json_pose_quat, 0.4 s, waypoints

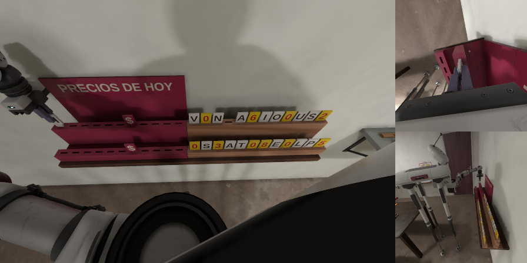R 799 324 1023, 0 -2 -100, 93 -37 0, 5. Base. Head -23 52. Camera 239 -29 1429, 56 -24 -79, -39 -92 0
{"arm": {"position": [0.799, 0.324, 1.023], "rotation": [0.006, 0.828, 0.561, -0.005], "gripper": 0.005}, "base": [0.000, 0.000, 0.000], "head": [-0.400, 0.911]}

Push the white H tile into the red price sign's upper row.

{"arm": {"position": [0.799, 0.323, 1.013], "gripper": 0.000}, "head": [-0.398, 0.911]}
